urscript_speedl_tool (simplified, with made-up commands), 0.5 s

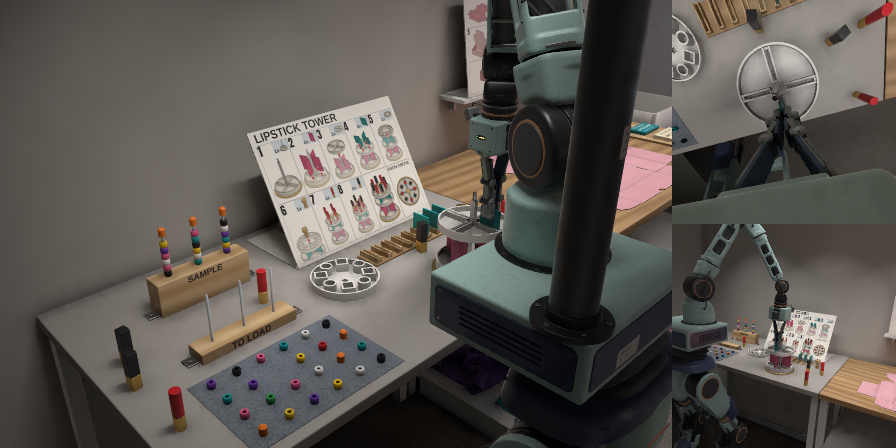R 284 516 1135, -1 100 0, 76 0 65, 3. Base. Camera 1408, -1 43 90, 100 3 0

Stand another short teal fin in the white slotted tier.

speedl(in_tool([0.000, 0.000, -0.004, 0.01, -0.01, 0.00]), a=5)
rq_move(216)
set_base([0.000, 0.000, 0.000])
